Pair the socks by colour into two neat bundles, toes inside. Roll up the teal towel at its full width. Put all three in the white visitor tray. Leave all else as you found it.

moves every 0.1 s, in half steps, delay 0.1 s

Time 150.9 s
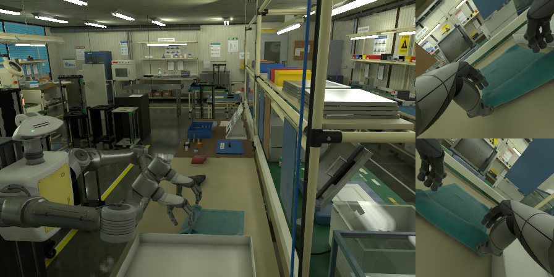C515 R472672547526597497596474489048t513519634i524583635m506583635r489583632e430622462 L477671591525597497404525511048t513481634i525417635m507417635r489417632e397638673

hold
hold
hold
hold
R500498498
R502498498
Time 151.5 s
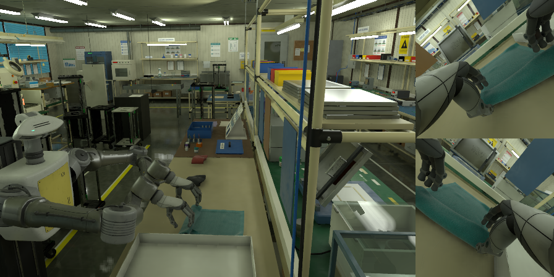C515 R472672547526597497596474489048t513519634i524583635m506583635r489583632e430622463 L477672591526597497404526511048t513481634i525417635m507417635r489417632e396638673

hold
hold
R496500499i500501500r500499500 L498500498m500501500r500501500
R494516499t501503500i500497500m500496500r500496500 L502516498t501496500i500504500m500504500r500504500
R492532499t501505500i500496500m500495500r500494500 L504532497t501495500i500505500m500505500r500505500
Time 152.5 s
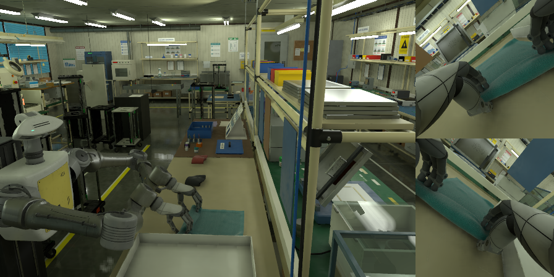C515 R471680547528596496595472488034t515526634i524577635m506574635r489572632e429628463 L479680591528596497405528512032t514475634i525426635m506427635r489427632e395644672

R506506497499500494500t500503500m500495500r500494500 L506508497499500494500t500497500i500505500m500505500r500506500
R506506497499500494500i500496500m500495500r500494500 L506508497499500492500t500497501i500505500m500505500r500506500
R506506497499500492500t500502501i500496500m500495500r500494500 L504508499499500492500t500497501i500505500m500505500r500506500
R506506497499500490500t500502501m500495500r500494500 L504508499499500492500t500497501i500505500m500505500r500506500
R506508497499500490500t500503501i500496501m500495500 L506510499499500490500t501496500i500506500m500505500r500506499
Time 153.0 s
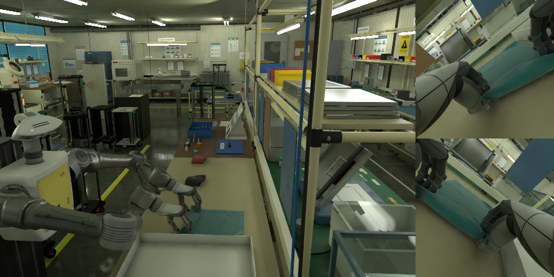C515 R472680547533594496594467488025t515529634i524572635m506568635r489564632e429629464 L480680590532595496406533512021t515470634i525432636m506433635r489435632e395646672

R506508497499500490500t501504500i500496500m500495499 L506510499498500488500t501495500i500506500m500505500
R506508497498500488500t501504500i501495500m500494500 L506510499498500488500t501495500i500506500m500505500
R506508497498500488500t501504500i501494500m500495500e501502504 L506510499498500488500r500501500
R504506497498500488500e501500504 L506510499500500488500t501493498i499506498m500504498r500503500
R504506497498500488500t500502501i500495500 L506510499500498488500t502480494i498514495m500508497r500506500
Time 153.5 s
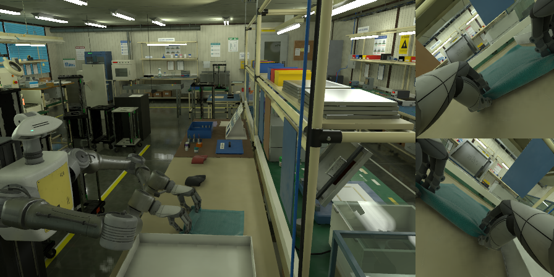C515 R474680547542591495590458489011t516536634i525565636m507562636r489561632e429630465 L482680590541591494410542512012t516466634i525437636m507437636r489440631e392650672

R504506497499502490500t500503501i500495500 L504508499499498490500t503470488i497519492m499511495
Rt501504500 L500506498t503471488
R495504497500500500500t500505499i499495499m500496499r500498500 L494504499t503474489r500502500
R476500499501500506500t502516494i498488495m500492497r500494500 L476500501501500506500t502476490i496516493m500509496e495484511
R456496502501500510500t502521492i497485494m499490496r500493500 L454496505502500512500t502478491i496515494r500502500
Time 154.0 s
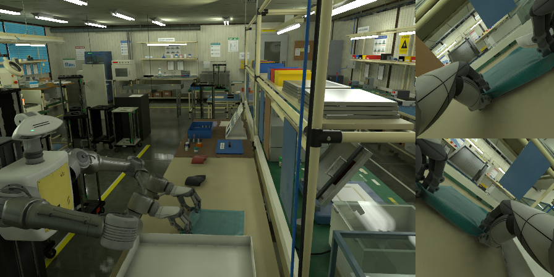C515 R473681547545589494588454488004t517541634i525562636m507561636r489559632e429630466 L481680590545589494412546511005t517461633i525440635m506439635r489444632e390653672

R438490505502500514500t501516494i498488496m499492497e500500502 L436492507502500514500t502480493i497514495m500508497
R432488506500500516500t501512496i498491497m499493497e501498506 L432490508502500516500t502482494i498513495r500502500
R442486506501500520500t501511496i499493497 L442486506503500520500t501483495i499512496
R460484504501500524500t501509497i499494498m500494498 L460482504504500526500t501485495r500502499
R486478498502500530500t500508498i499495498m500495498 L484478500505500532500t501487496i498510497m499506498
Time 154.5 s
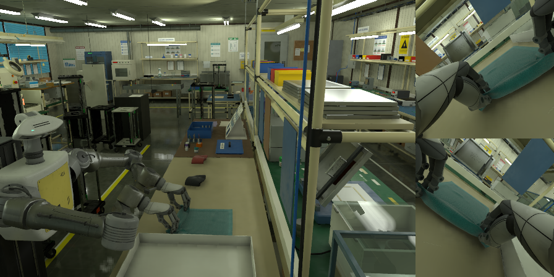C515 R459678549533594496594467488002t517541634i525559635m506560636r489554632e429631466 L467678592533594495407534512005t517462634i525441636m507440636r489446632e387646677

R505474495505500536500t500507498 L504472497505500536500t501488496i498509497
R520472495505500538500t500506498i499496498r500499500 L518472495505500538500t501490497i498507497m500505498r500501500
R525472494505500538500t500505499i499497499m500496499e500474486 L523472495506500540500t501491498i499506498m500504499r500501500
R530476496506500540500t500504499m500497499e501476490 L527476494506500540500t501492498i499505498
R532482495505500538500t500504499e501480494 L530480496506500540500t501492498m500503499
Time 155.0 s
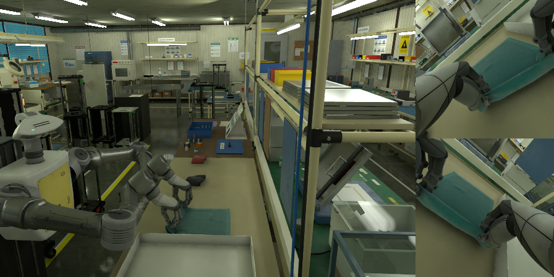C515 R462672548498600500599503487003t517540634i524559635m507559636r489553632e429625462 L470672592498600501401498512006t516464635i525442636m506442636r489448631e400629672

R537488493505500538500 L531488493504500540500t501492498i499504499r500501500
R541488492505500538500t500503499i500498500 L535490493504500540500t501493498
R541492492505500538500 L537494493505500538500t501494498i500503499
R542498494505500538500t500503499i500499500 L537496493505500538500t501495499i500503499
R542502494503500538500 L537502493505500538500
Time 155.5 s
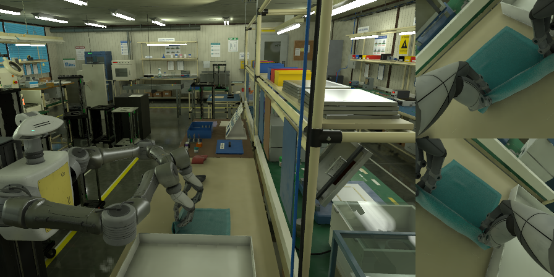C515 R470670547466594504593534488004t517539635i525559636m507558636r489553632e430623464 L477671591466594504407466512007t516465635i525442636m507442635r489449631e412625663

R542508494503500538500 L537508493505500538500
R541514492505500536500t500503499 L538514495505500538500
R543518492505500536500 L538518495505500538500m500501500
R541520492503500536500 L537520493505500536500
R539522492503502534500 L535520493505500534500t501495499
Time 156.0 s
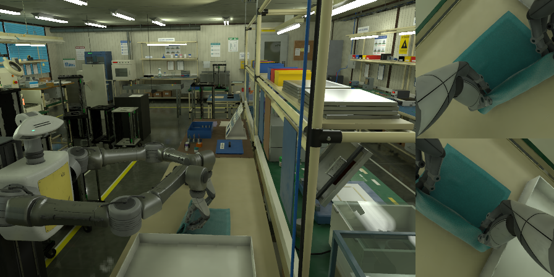C515 R480673546436576508576565491004t516538634i524559636m506558636r489553632e431622476 L486673590435576508425435510007t516466635i525442636m507442636r489449631e426624644

R523514495503502522500t500503500 L522514497505500521500
hold
hold
Rr500499500 L496494499
hold
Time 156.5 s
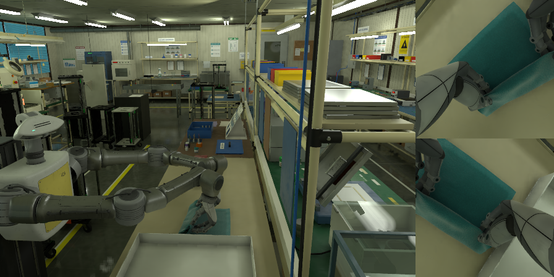C515 R484675546426567510566574492004t516538635i525559636m507558636r489553632e430622491 L489675589426567509434426508007t516466635i525443636m507442636r489449631e432624631

hold
R497500496
R495500497 L498500498
hold
hold
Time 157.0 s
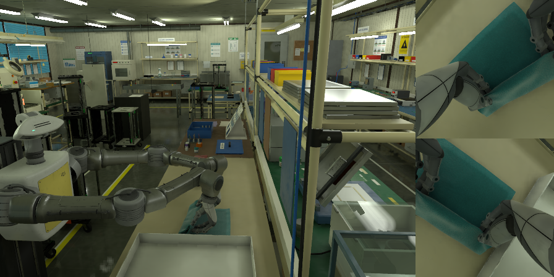C515 R484676545426567510566574491004t516538635i525559636m507558636r489552632e430622491 L490676589426567509434426508007t516466635i525443636m507442636r489449631e432624631

hold
R498494498500500498500t500502500i501500500m500499500r500501500 L498492498500500498500t501496499i500501500m500500499r500498500
R498488498499500496500t499494500i501509501m500509501r500512501 L500488498499500496500t499504500i500491501m500491501r500487502
R497484496499500494500t497483500i500516501m500516500r500524501 L500484498499500494500t498513499i500481501m500484500r500476502
R497480496499500490500t497479499i499519500m500520500r500534501 L500480498499500490500t497518499i500478500m500480500r500465501
R502466498499500480500t497483499i499517499m500513499r500523499 L502464498497500480500i499484499m500486499r500477498
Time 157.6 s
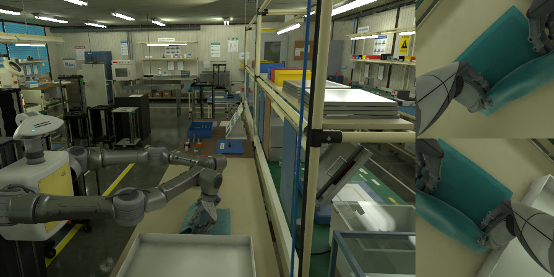C515 R485674545429569509569572491025t515529635i525570637m507569636r489568633e431621489 L490674589428569509431428508026t515473635i525430637m507431636r489432633e432624631

R504452497498500470500i500512499m500513499 L504452497496500470500i499488499m500487500e482478541
R495452497497500464500 L498452500497500464500m500492500
R486464500497500462500e500486441 L488462500496500460500
R476480501496500460500i500501500e500490443 L478480501494500460500
R470492502494500460500 L470494502494500460500
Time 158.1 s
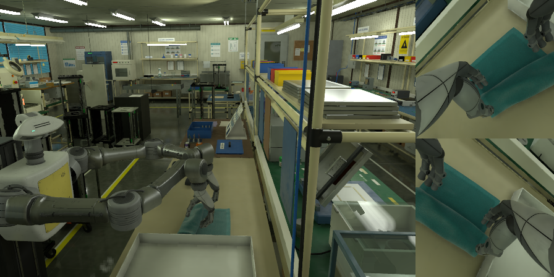C515 R485665545452587506587549489053t513516634i525585636m507585635r489586632e431617476 L491665589452587507413452511053t513484634i524414636m507415636r489414631e426620644

R466500501495500462500 L466498503495500462500
R464500501497500462500 L464500503495500462500
R464502501497500462500 L464500503495500462500
R464502503497500462500 L464502501494500460500
R464502503497500462500 L466502503495500462500
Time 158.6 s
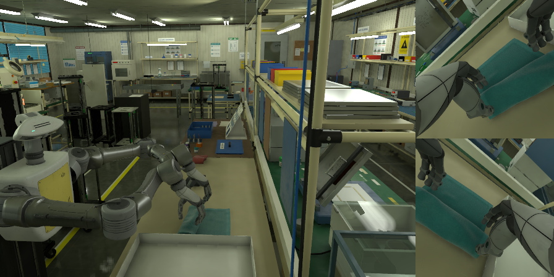C515 R478665546486599502598514487054t513516634i525585636m507586635r489586632e430618464 L484665590486599503402485512054t513484634i524414636m507414636r489414631e413623661

R464502503495500462500 L466504503495500462500
R466504503495500462500 L466504503495500462500
R466508503495498462500 L466508503495500462500
R472526502495500468500 L472526502495500468500
R478542501497500478500 L478542501497500476500
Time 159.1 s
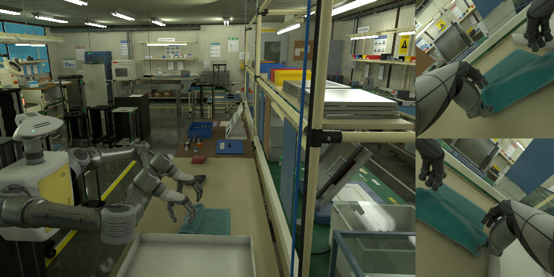C515 R471668547523597497596477488054t513516634i525585636m507586635r489586632e430623462 L476668591523597497403523512054t513484634i524414636m507414636r489414631e397633674

R488534500498500488500e499522506 L488534500498500488500
hold
L500500498
hold
hold
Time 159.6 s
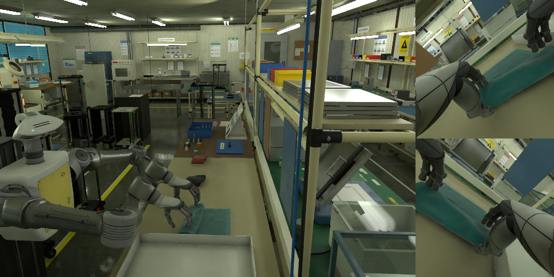C515 R470672547528596497595471488054t513516634i525585636m507586635r489586632e430625463 L475672591528596496405528512054t513484634i524414636m507414636r489414631e395638675

hold
hold
R498496498 L498496498
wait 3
R504516499500496500500t501504500i500496500m500497500r500496500 L502516500500496498500t501495500i500504500m500504500r500503500
R506534499500492500500t501507500i500493500m500493500r500493500 L508534499500492498500t501491500i500507500m500507500r500507500
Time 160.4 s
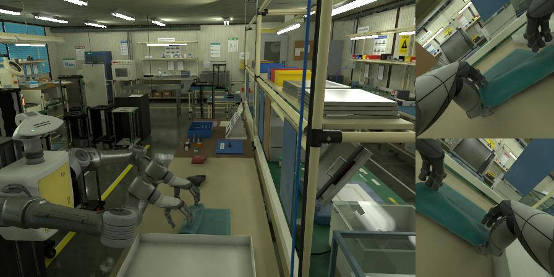C515 R470672547528596496595472488054t513516634i525585636m507586635r489586632e430625463 L475672591527596496405528512054t513484634i524414636m507414636r489414631e395638675

R508542499500492500500t502510500i500490500m500490500r500490500 L510542499500492500500t502489500i500510500m500510500r500510500
R508534499500494498500t502511500i500489500m500489500r500489500 L508536499502494500500t502489500i500511500m500511500r500511500
R506522499501496496500t502511500i500489500m500489500r500489500e497508496 L506520501501496496500t502490500i500511500m500511500r500511500e503516493
R504508499501498496500t502510500i500489500m500489500r500489500e500502498 L504508499t502490500i500512500m500512500r500511500
R504504497499498494500t502510500i500493500m500489500r500494500 L504504499499498496500t502490500i500507499r500511500
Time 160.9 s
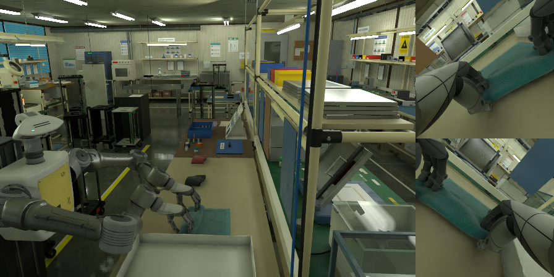C515 R472680548530595498595470493025t515530634i525571636m507571636r489571632e429629462 L478680592530595498405530507024t515469634i524429636m507429636r489429631e395644672

R504502497499500494500t501506500i500493500m500494500r500494499 L504504497499500494500t500497500i500507499m500506499r500505500
R502502498499500494500t501504500i500494499m500495499 L502504498499500492500t500497500m500504499r500504500
R502502498501500492500t500505498r500495500 L502502500501500492500t500495498i500504499r500504500
R502504498501500492500t502518494i498489496m499493497r500493500 L504502499501500492500t502483494i499509497m499506498r500505500
R504504497499500492500t503527490i497484494m499490496 L504504497501500492500t503473488i498515494m499508496r500504500
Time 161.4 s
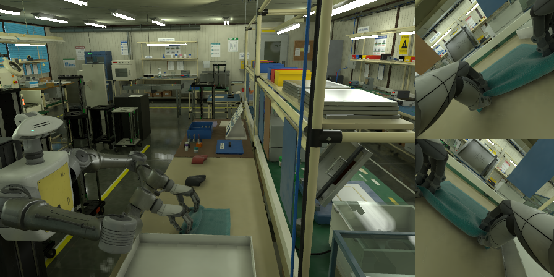C515 R473680547536593498593464494012t516536634i525564636m507564636r489562631e429631462 L479680591536593498407536506008t517462634i525437635m507437635r489439631e394647672

R504504499499500492500t502523491i498486494 L502502500499500492500t502476490i498513495m499507497
R504502499499500490500t502520492i499487495m500492497 L502502500499500492500t502480492i498510496
R502502498501500490500t501517493i499488495m500493497 L504502499499500492500t502481492m500506498r500501500
R504502497501500492500t501515494i498489496 L504502497501500492500t501482493i499509497
R504502497499500492500t501514495i498490496m500494497 L504500499501500492500t501484494m500505498r500501500
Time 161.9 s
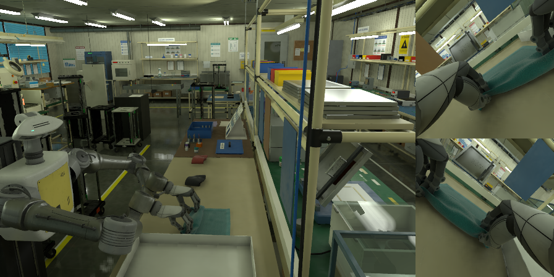C515 R475681548542591497590457494006t517541633i525562635m507563635r489558632e429632463 L481681591542591497409542506003t517458633i524439634m506438635r489441631e393650672

R504502497499500494500t501513496i498491497m500494498 L504500499499500492500t501486495i500508497r500501500
R502500498499500496500t501512496 L504500499499500494500t501487496i499507498
R499500496t501512496 L500498498t501489497i499506498m500504499r500501500
R492498497t501511496i499491497 L492496499t501490497
R479496497500502502500t501511497m499495498e500498502 L480496501501500504500t500491497i499506498r500501500
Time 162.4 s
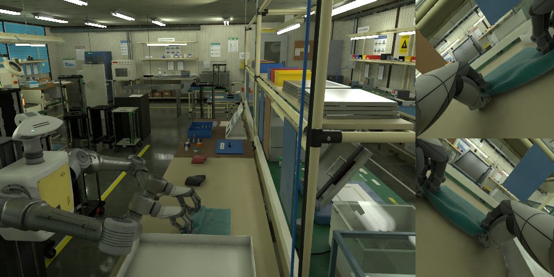C515 R476680548546589497588454495006t517540633i525563635m507563636r489558631e429632463 L482681591547588497412547506004t517458633i524439635m506438635r489442632e392652671

R458494500501502508500t501510497i499492497e501498504 L458494502501500508500t500493498i500505499r500501500
R439492501502500512500t501510497e500498502 L440490503501500510500t500494498i500504499m500504499
R432490502502500512500t501510497r500498500 L432488502500500512500t500495499r500501500
R434488501500500512500t501509497i499493498 L434488503500500514500t500496499i499503499m500503499r500501500e486470518
R442488502500500516500t501509497 L442488502503500518500t500497499i500502499
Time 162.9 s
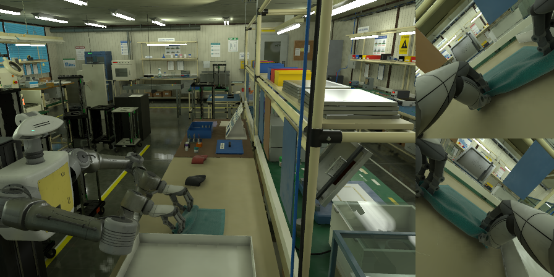C515 R463679548540592498592460494007t517540634i525562635m506563636r489557632e429633463 L469679592540592497408540506005t517460634i525439635m507439636r489443632e387647676

R458484502501500520500t501509497 L456484500503500522500t500497499r500501500
R482478499500500528500t501509497 L482476499502500528500t500498500i500501500
R504472497501500534500t501509497i499494498e503470490 L504472497503500534500t500498500
R520470497501500536500t501509497 L518468497503500538500t500498500m500501500
R528472496503500538500t501509497 L524470497503500538500m500502500r500501500
